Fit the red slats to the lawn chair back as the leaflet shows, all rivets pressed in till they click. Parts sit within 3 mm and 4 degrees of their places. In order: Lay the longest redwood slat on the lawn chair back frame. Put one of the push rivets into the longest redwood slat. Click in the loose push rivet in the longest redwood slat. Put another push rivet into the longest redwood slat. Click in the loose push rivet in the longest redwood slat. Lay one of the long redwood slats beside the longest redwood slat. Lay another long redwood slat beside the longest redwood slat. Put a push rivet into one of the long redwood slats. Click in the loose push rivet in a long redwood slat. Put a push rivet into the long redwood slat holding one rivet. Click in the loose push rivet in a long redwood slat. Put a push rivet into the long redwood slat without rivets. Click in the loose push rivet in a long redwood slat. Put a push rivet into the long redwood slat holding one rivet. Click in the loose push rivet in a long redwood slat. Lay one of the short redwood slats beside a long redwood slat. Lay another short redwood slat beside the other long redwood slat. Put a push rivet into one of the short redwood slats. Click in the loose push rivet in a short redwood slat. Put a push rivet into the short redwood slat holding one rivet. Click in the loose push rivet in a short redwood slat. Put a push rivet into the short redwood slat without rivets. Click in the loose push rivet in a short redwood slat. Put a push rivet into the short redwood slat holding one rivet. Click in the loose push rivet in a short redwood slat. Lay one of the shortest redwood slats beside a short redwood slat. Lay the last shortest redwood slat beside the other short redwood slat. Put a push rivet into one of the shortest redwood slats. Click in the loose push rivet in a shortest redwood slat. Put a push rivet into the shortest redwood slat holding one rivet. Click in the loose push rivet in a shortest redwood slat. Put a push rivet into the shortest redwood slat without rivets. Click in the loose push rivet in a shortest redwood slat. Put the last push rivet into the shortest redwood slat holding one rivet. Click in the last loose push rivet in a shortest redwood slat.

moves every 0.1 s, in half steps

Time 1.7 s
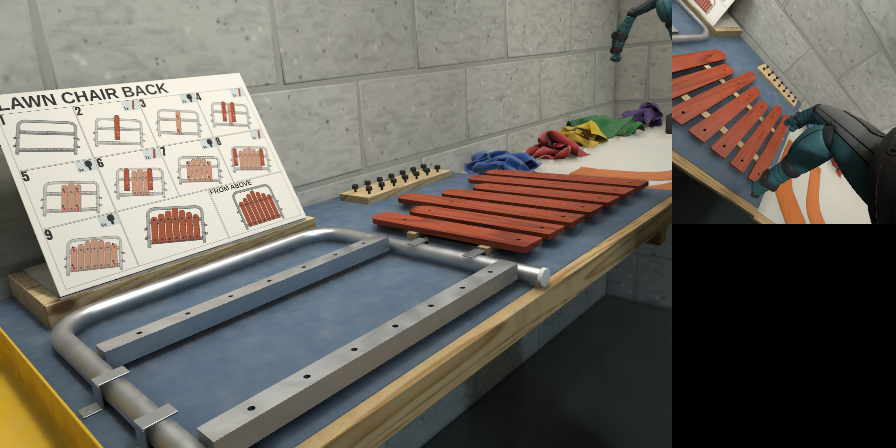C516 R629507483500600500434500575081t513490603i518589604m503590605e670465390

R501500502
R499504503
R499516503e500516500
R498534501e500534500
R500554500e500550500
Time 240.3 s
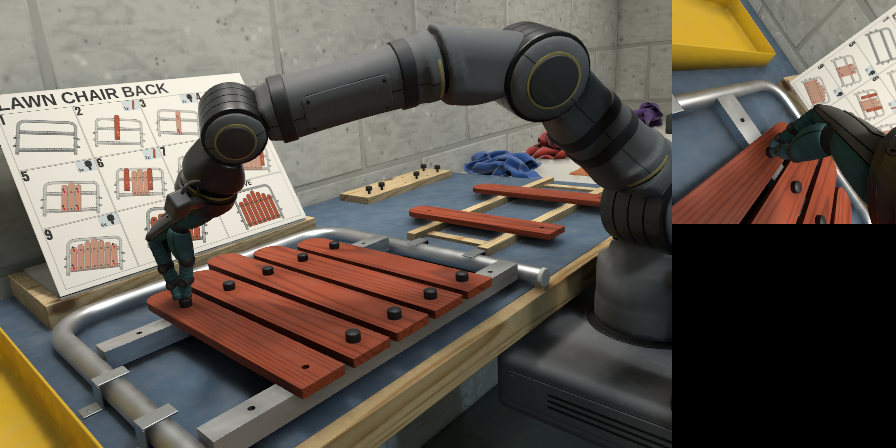C516 R450559397499600500416499555000t512535605i520541605m505545606e551507396

hold
hold
R501500502t501507498i500499499m499497499
Rt501506498
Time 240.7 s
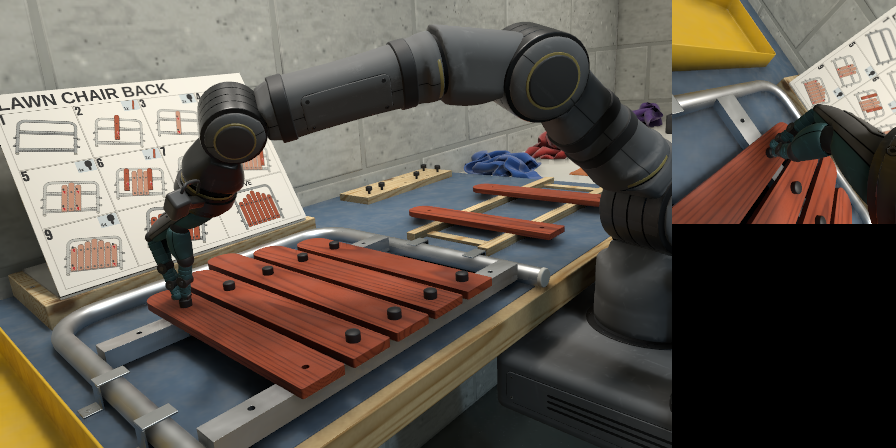C516 R450559397500600500416499555000t512535605i520540605m505542605e551507396

hold
Rm500498499
R501496502499502498500
R501492502
R501490502
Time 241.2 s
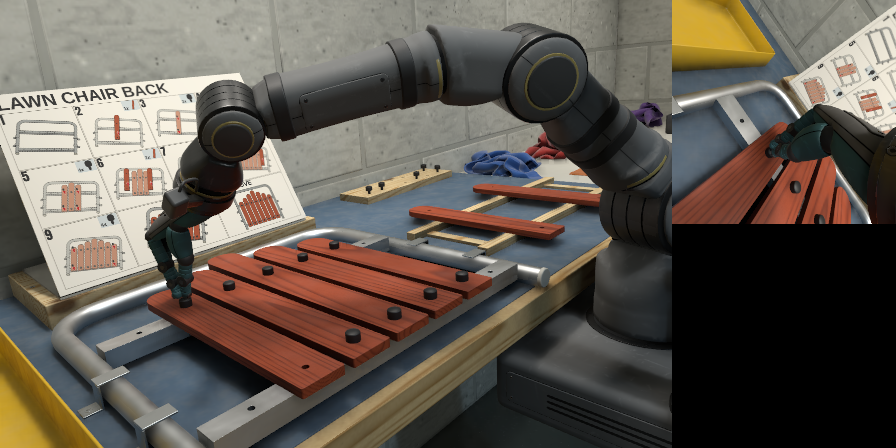C516 R450558397500600500417500555000t512535605i520540605m505542605e551507396

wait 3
R501498502
hold
hold
R503488505t501504499i500502501m500500499
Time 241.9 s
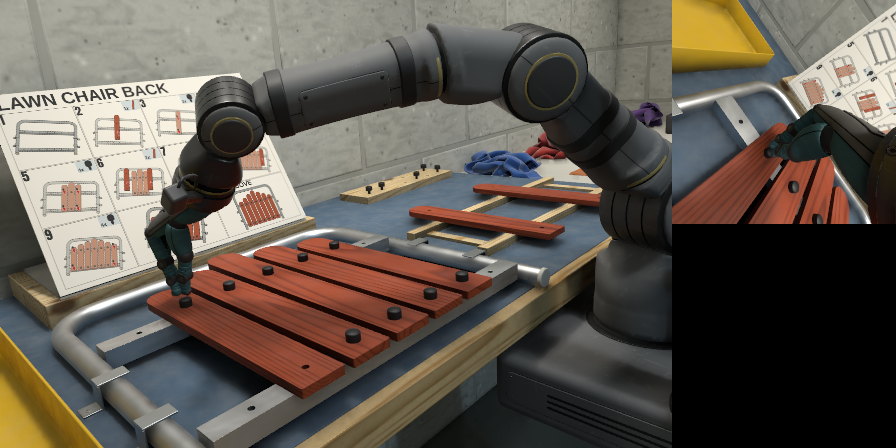C516 R450557397500600500417500556000t512535605i520540605m505542605e551507396

R506474513t501495500i502509502m500508501
R516458534500502500500t501484500i502517502m500516501
R529450559500504500500t501482500i501518501m500518501
R544456592500508500500t500485500i500516499m500513500
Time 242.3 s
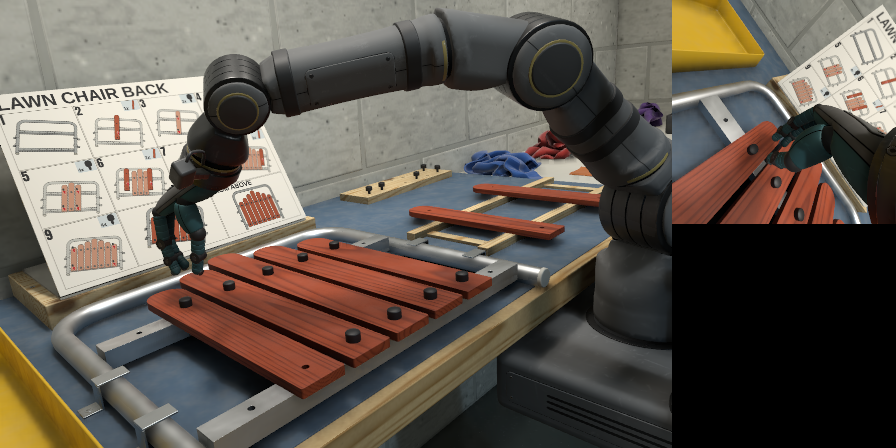C516 R453551403500600500418500557023t513522605i521555607m505558606e553504398

R554468616500510500500t500492499i499510498
R561482631500512500500
R563492636501512502500
R564496638503514501500
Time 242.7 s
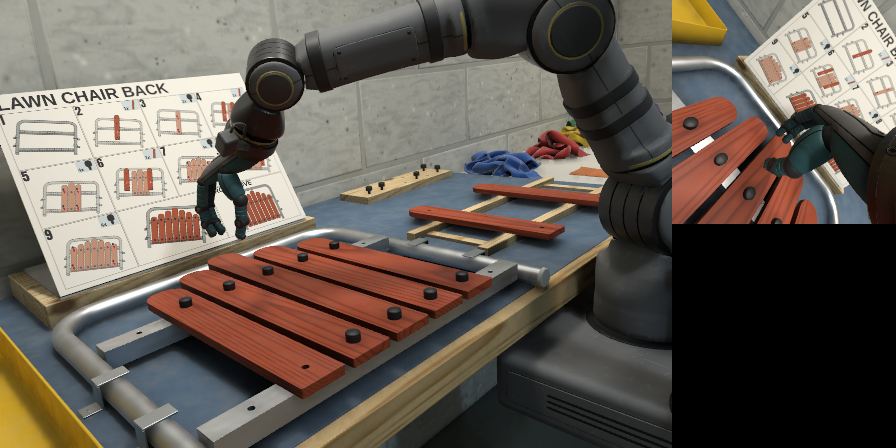C516 R462548423499600500421499562033t513517604i520563605m505562606e562496405

R563500636502514499500
R563500636502514499500
R564500638500512500500
R564498638500512500500
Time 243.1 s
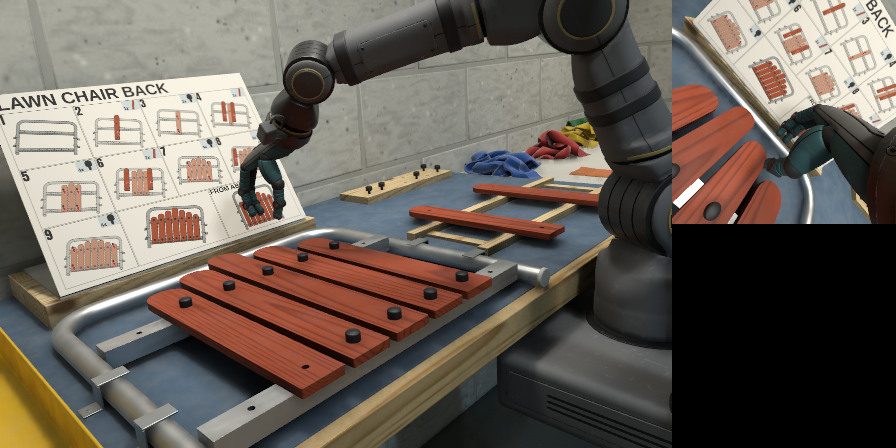C516 R471548442499600501425499567033t513516604i520563605m505562606e569492411

R564498638500512500500
R563498636500512500500
R564500638500512500500
R564498638501512502500
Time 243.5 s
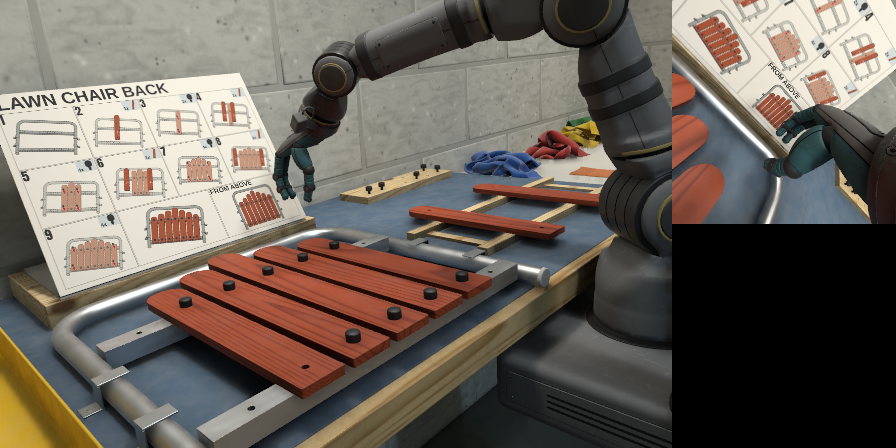C516 R482548467499600501431499572033t513516604i520563605m505562606e573490416

R564500638501514502500
R563500636503514501500
R563500636502512499500
R563500636502512499500
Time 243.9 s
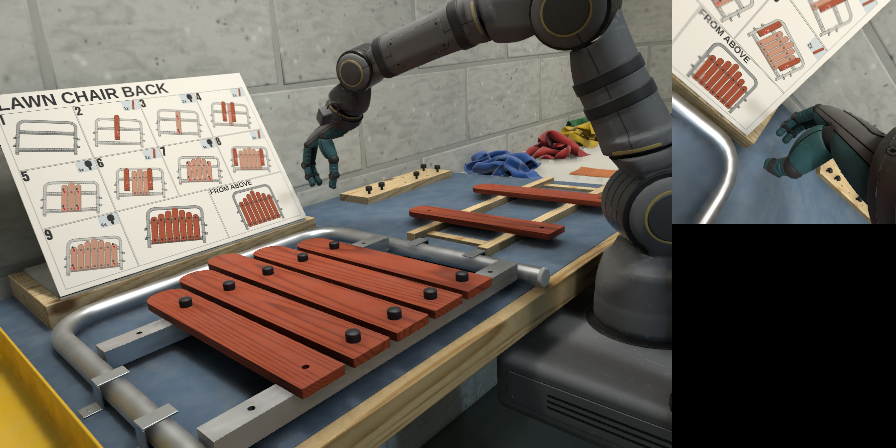C516 R492548489499600502436498577033t513516604i520563605m505562606e573491421

R564500638501512502500
R564500638501512502500
R564500638501512502500
R564498638503512501500
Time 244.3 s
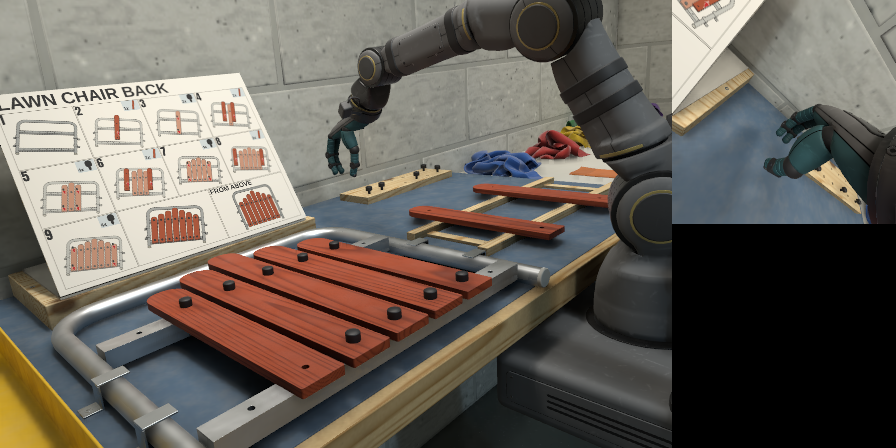C516 R503548511499600502441498581033t513516604i520563605m505562606e570493429

R563500636503514501500
R563500636503514501500
R563502636501512502500
R563508636501512502500
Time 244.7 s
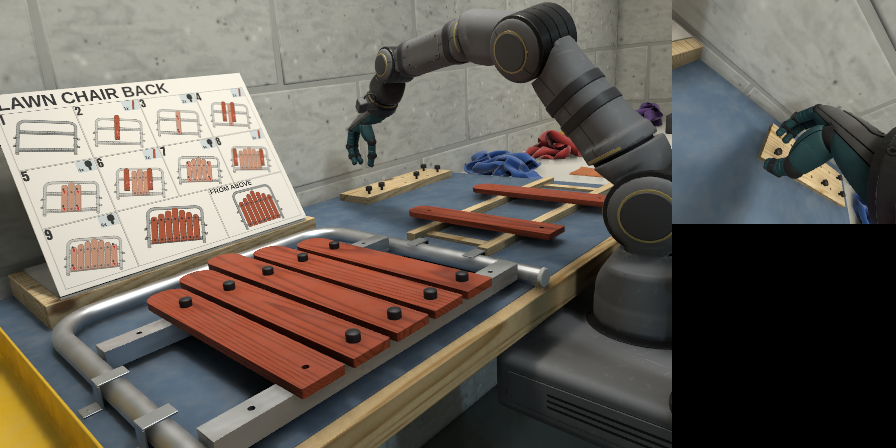C516 R513548533499600502447497585033t513516604i520563605m505562606e567499441

R561520631501512502500
R553538614501510502500
R542554593503508501500
R529556561
